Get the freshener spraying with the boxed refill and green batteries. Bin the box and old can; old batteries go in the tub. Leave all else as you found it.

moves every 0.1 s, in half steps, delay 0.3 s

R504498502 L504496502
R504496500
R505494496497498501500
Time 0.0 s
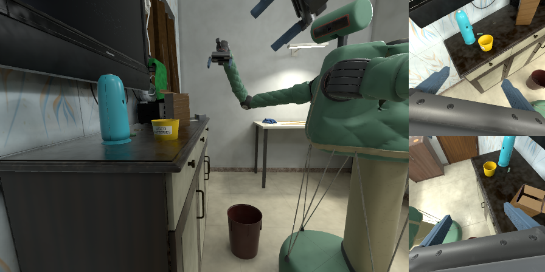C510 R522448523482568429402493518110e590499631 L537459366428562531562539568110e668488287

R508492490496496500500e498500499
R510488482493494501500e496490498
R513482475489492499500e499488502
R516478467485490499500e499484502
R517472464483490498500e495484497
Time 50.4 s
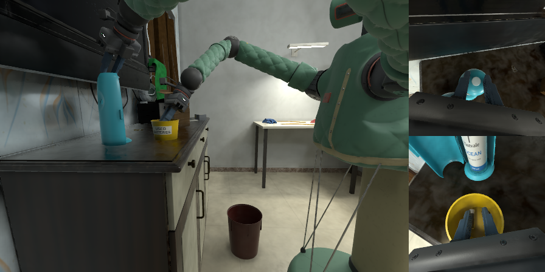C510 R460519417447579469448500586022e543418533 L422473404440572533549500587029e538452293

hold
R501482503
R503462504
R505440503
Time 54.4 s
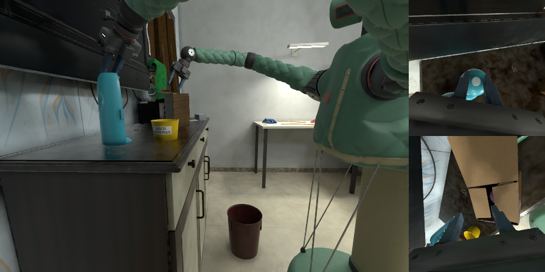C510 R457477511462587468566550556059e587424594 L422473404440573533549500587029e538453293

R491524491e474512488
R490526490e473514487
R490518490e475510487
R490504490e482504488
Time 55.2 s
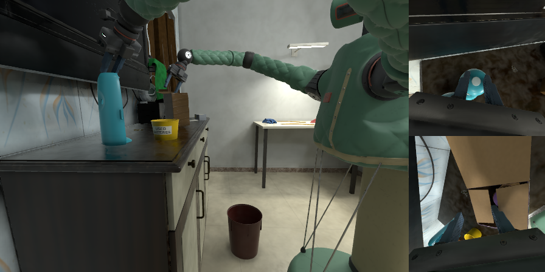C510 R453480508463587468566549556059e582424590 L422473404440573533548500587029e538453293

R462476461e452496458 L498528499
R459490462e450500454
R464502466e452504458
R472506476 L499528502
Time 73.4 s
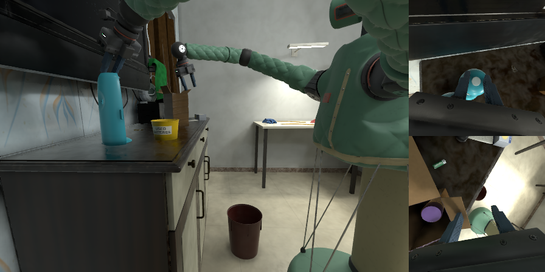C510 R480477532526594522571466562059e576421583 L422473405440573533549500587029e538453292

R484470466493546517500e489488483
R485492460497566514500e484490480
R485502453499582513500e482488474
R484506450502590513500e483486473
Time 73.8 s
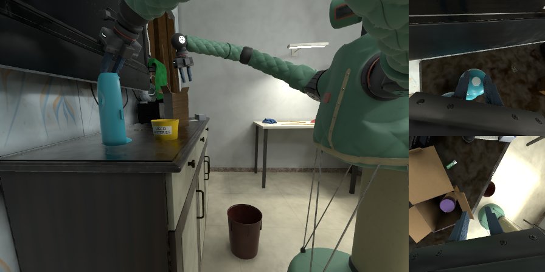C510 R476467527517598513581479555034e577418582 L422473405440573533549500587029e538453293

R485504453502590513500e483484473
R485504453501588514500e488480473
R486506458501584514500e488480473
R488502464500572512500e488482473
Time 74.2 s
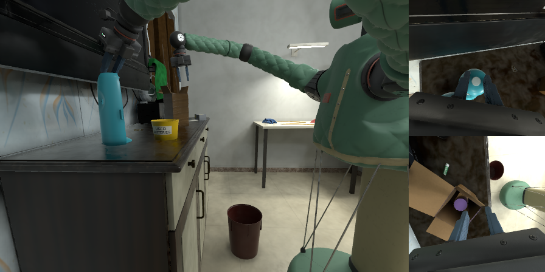C510 R472467517512599504599488497034e576414579 L422473405440573533549500587029e538453293

R490502469500562509500e485492478
R491502475499548506500e480514491
R493500483500534504500e480520496
R496500491501522503500
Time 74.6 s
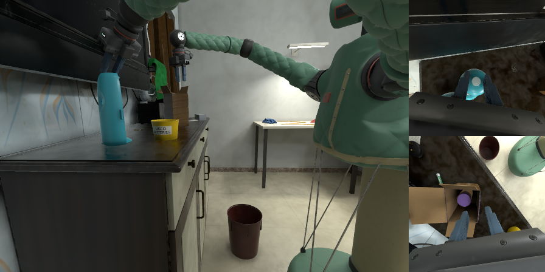C510 R469468509504600501584497446034e576409574 L422473405440573533549500587029e538453293

hold
hold
R503498499
hold
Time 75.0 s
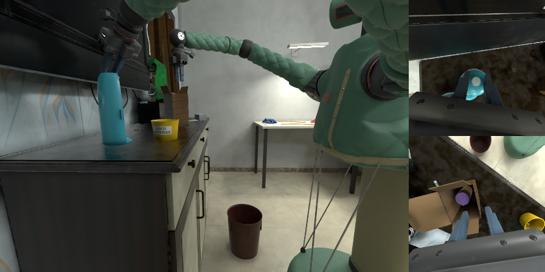C510 R467469505501600500565500424034e574410573 L422473405440573533549500587029e538453293

R503506499
R503518499499500502500
R500534500
R499546502
R502550501500498500500e482522499
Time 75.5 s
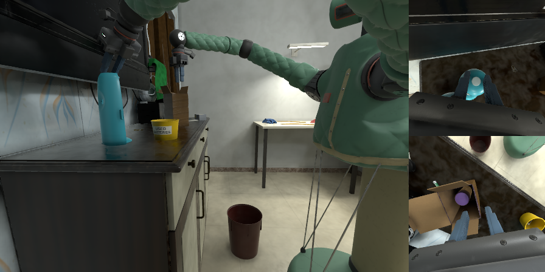C510 R467470505501600500566500425034e574410573 L422473405440573533549500587029e538453293

R503544499e485516499
R501538498e483518498
R501536498e483520498
R501536498e483520498
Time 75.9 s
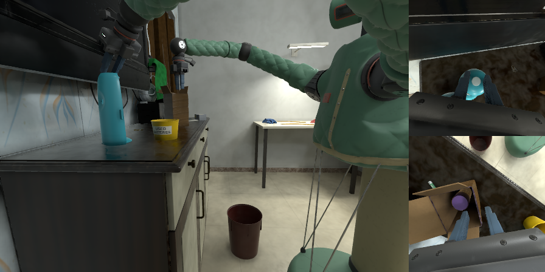C510 R467481506500600500566500425034e573414575 L422473405440573533549500587029e538453293

R501530498e483518498
R503522499e486514497
hold
hold
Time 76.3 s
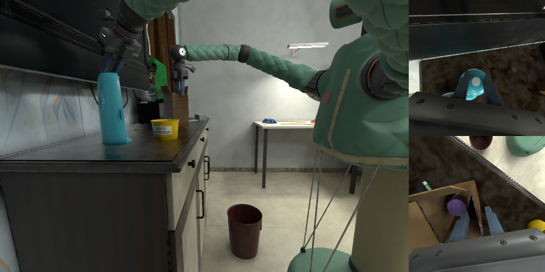C510 R467489505500600500566500425034e572416576 L422473405440573533549500587029e538453293

R500496500499500502465
hold
hold
hold
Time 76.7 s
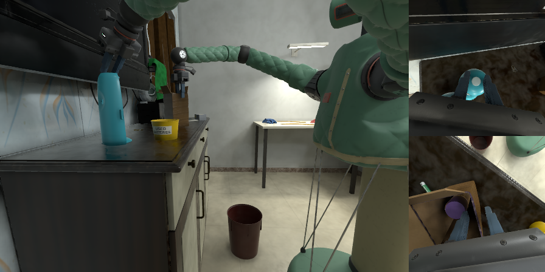C510 R467491505500600500566500425034e571417577 L422473405440573533549500587029e538453292

hold
R501498498
hold
hold
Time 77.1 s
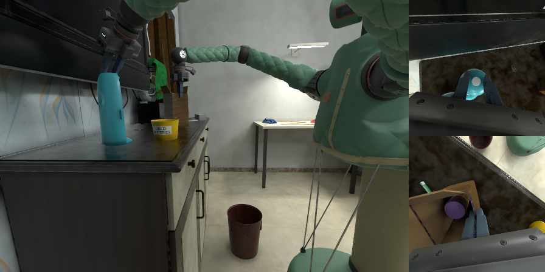C510 R467491505499600499566500425002e571417577 L422473405440573533549500587029e538453292

R501482498503500499500
R503466499
R506456494502492501500
R511458488500484500500e495492488
R521472478500472500500e494496490
R529490472502460501500e491506495
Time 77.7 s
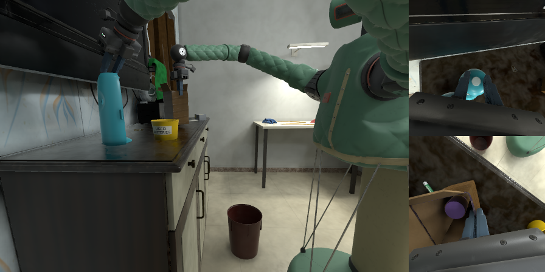C510 R468487505500600500567500425002e571416576 L422473405440573533549500587029e538453292

R526508473502462501500e488512498
R521520478501472498500e484516496
R513528489501484498500e484516496
R504530497
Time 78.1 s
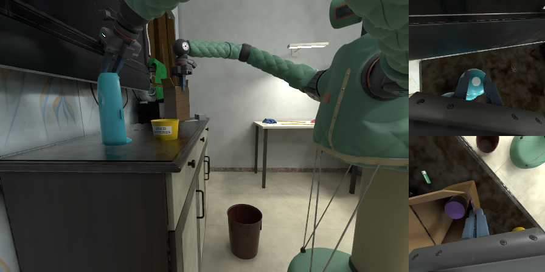C510 R472483500500600500583501444002e573415576 L422473405440573533549500587029e538453293

R500522500
R503514499
R503506499
hold
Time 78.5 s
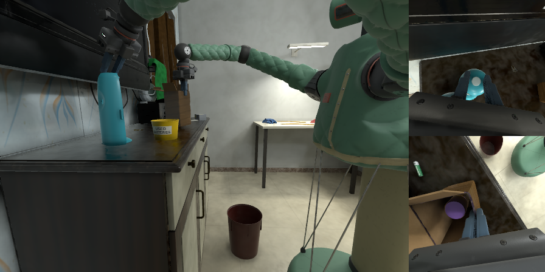C510 R474489498501600501588500452002e572417577 L422473405440573533549500587029e538453293

hold
R500500500499500502522
hold
hold
R503496499
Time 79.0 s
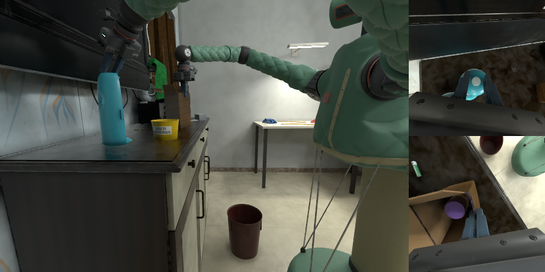C510 R474491498500600501588500452002e571418578 L422473405440573533549500587029e538453293

R503482499
R500464500
R500450500e498486487
R503442499e499482486
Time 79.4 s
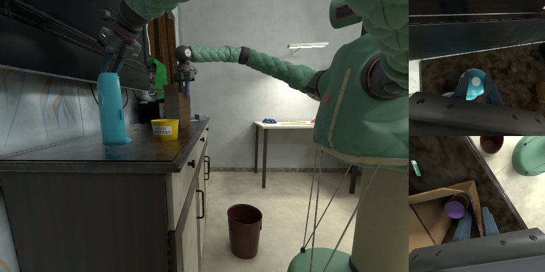C510 R474491498500600500588500452024e572419578 L422473405440573533549500587029e538453293

R502428501e501480485
R496418507500500500506e501478485
R485428535500502500500e503488495
R473448570e502504505
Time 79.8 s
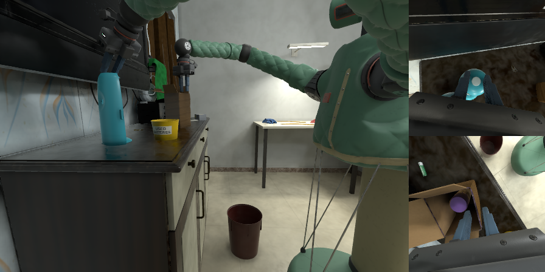C510 R474481499500600500588500452024e573415577 L422473405440573533549500587029e538453292

R465476593500504500500e500518512
R460494601500504500500e495524513
R459508603500504500500e491528513
R460516601502504501500e489530512
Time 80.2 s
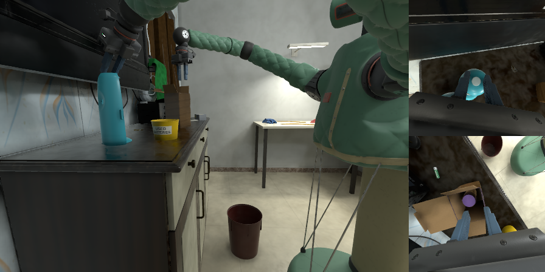C510 R471467507500600500587500451030e576412578 L422473405440572533549500587029e538453293

R461524600502506501500e485534510
R461528597e480534507
R462538591500504500500e479536505
R467552585500504500500e477538504
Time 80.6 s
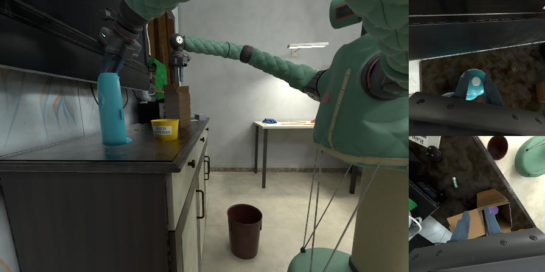C510 R462468529500600500586500449030e577417582 L422473405440573533549500587029e538453292

R477574563e478544506
R486590533502502501500e478546506
R492600514e478546506
R499600502e478560511
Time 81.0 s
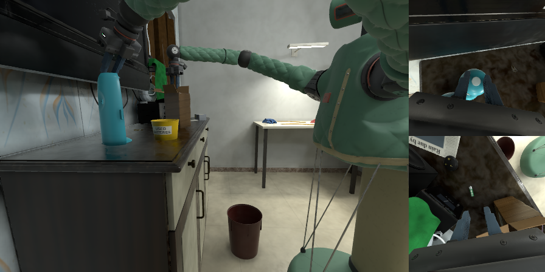C510 R453477550500600499584499446030e576424585 L422473405440573533549500587029e538453292

R502594496e479568514
R501586498e480558507
R501566498e480536498
R502544496
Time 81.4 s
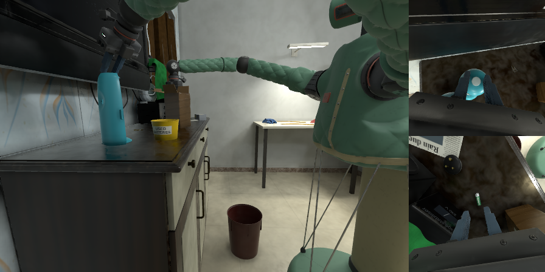C510 R451495555500600500584500445030e574434589 L422473405440573533549500587029e538453292

R502518496
hold
R501498498
hold
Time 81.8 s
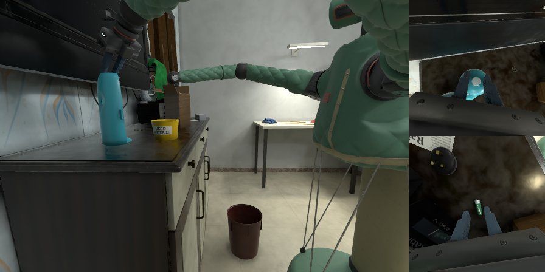C510 R451514555500600500584500445030e572442591 L422473405440573533549500587029e538453292

hold
hold
R502496496
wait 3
R501512498
R501528498
R501540498
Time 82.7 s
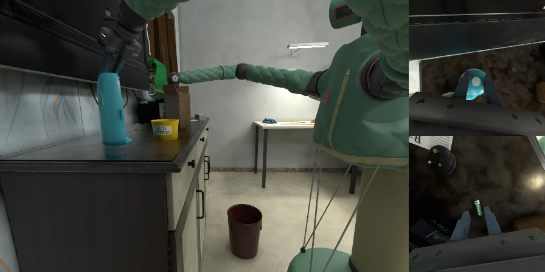C510 R451515555500600500584500445030e572442591 L422473405440573533549500587029e538453292

R501544498e480522491
R502542496e481518489
R502532496
R501526498
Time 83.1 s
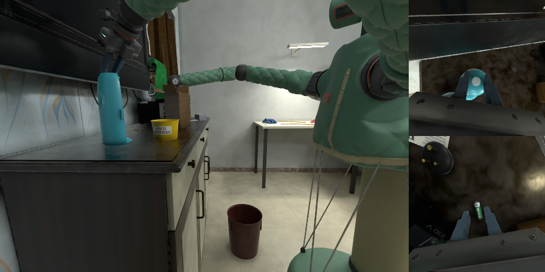C510 R451520555500600500584500445030e572445592 L422473405440573533549500587029e538453292

R501520498
R501510498
hold
R502498496
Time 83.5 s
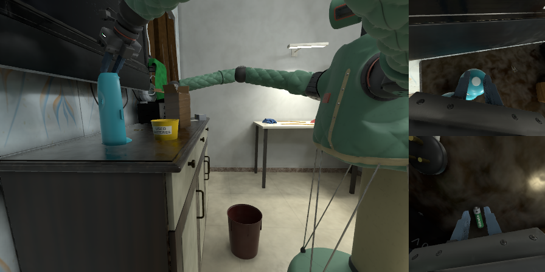C510 R451528555500600500584500445030e570448592 L422473405440573533549500587029e538453292

R502498496500500500470
hold
hold
hold
hold
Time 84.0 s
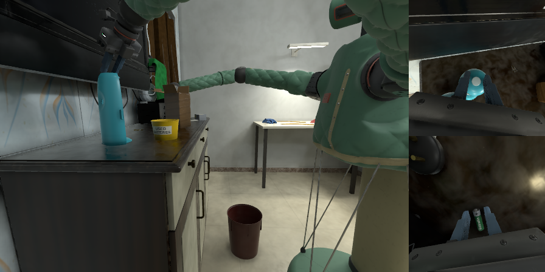C510 R451530555500600500584500445030e570449592 L422473405440573533549500587029e538453292

hold
R501480498
R501458498
R501434498e493478487
R502416496e494470485
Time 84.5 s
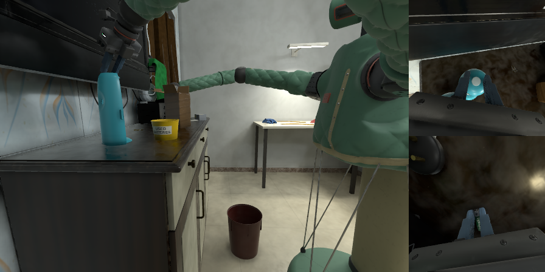C510 R451530555500600500584500445012e570449592 L422473405440573533549500587029e538453292

R502398496e495466484
R501390498e496464482
R501382498e495462479
R502382496e492462477
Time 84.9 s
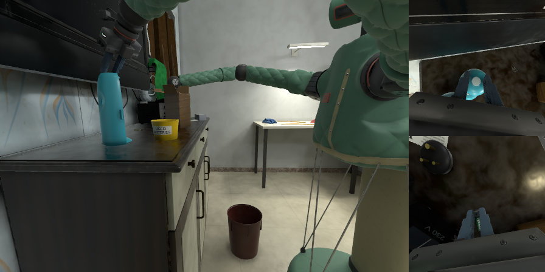C510 R451517555500600500584500445012e572443591 L422473405440573533549500587029e538453292

R501388485503496504500e492464477
R500386470503490506500e494460474
R501402444504478514500e496468477
R498416417505464523500e500472484
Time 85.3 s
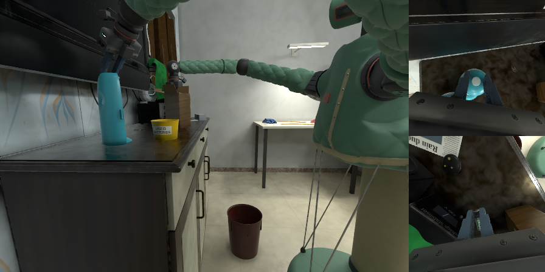C510 R452493555500600500584500445012e574434589 L422473405440573533549500587029e538453292

R498438396506456531500e500478488
R499452385508452532500e497486489
R499462381511450534500e493488485
R497468377515450535500e489488483
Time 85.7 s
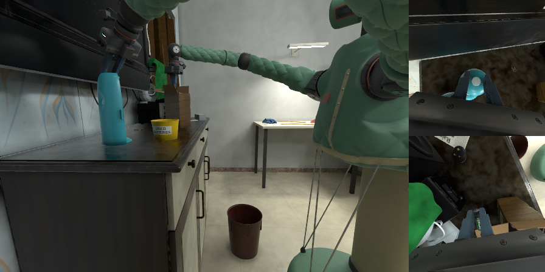C510 R451472543488599502591512460012e576425587 L422473405440573533549500587029e538453292

R496472375519450536500e483486477
R498478375522450535500e479484472
R498486374525450537500e475484466
R499492372529452539500e470484459
